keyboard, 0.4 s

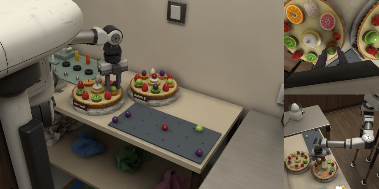R -100 652 1149, 0 100 0, 89 0 46, 33. Base. Camera 729, 1 51 86, 100 -3 0

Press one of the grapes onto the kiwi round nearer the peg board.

> d21 r41 s37 x3
